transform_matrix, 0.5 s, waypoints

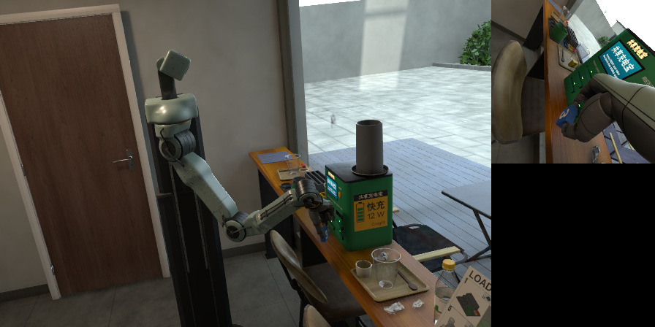R 302 513 109, 4 18 -98, -81 58 7, 25, tips 19 25 149, 20 85 150, 8 53 79, -14 50 70. Base. Camera 1671 -1 881, -94 16 -31, 20 97 -11
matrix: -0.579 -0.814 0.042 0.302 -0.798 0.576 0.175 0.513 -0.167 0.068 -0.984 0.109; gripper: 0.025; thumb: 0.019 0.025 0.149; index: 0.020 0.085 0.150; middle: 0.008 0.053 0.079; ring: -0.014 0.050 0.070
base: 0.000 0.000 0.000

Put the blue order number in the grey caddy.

matrix: -0.579 -0.814 0.043 0.302 -0.798 0.577 0.175 0.513 -0.168 0.067 -0.984 0.109; gripper: 0.010; thumb: 0.020 0.031 0.148; index: 0.021 0.079 0.149; ring: -0.014 0.051 0.070
base: -0.112 0.001 -0.013
